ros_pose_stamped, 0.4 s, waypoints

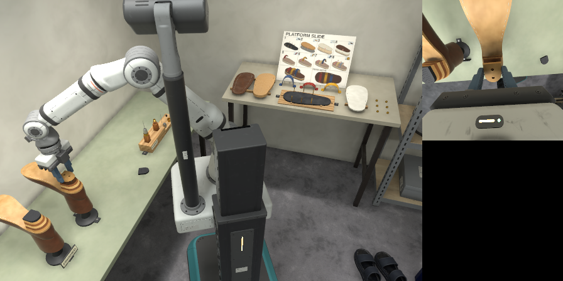R 54 579 264, 0 0 -100, 88 -48 0, 40. Base. Camera -762 141 1037, 75 -8 -66, -15 -99 -5
pose: {position: {x: 0.0542, y: 0.5795, z: 0.2640}, orientation: {x: -0.859, y: -0.512, z: 0.000, w: 0.000}}
gripper: {position: 0.0402}
base: {forward: 0.0000, left: 0.0000, turn_left: 0.000}

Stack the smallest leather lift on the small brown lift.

pose: {position: {x: 0.0540, y: 0.5797, z: 0.2579}, orientation: {x: -0.859, y: -0.512, z: 0.000, w: 0.000}}
gripper: {position: 0.0284}
